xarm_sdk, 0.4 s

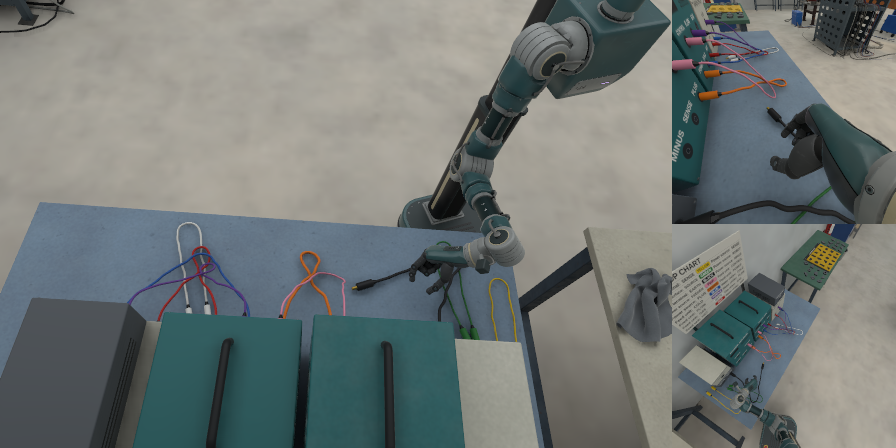R 397 -509 94, 32 -45 -83, -82 -57 -1, 21, tips 15 22 125, 15 72 126, 6 43 75, -10 40 66, -21 39 60. Base. Camera 689 -917 1108, -44 22 -87, 31 95 8
arm.set_servo_cartesian([397.0, -509.2, 94.0, -179.3, -33.8, -55.9])
arm.set_gripper_position(182)
arm.move_thumb(15.2, 22.0, 124.7)
arm.move_index(15.0, 72.0, 125.7)
arm.move_middle(6.4, 43.3, 74.6)
arm.move_ring(-9.7, 40.1, 66.2)
arm.move_little(-21.3, 39.5, 59.5)
base.move(0.0, 0.0, 0.0)

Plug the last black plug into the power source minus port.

arm.set_servo_cartesian([374.6, -545.8, 106.0, -179.2, -33.6, -72.5])
arm.move_thumb(15.4, 21.8, 124.8)
arm.move_index(15.4, 71.4, 125.6)
arm.move_middle(6.3, 43.3, 74.8)
arm.move_ring(-9.8, 40.1, 65.4)
arm.move_little(-21.1, 39.5, 59.6)
base.move(0.0, -0.1, 0.0)
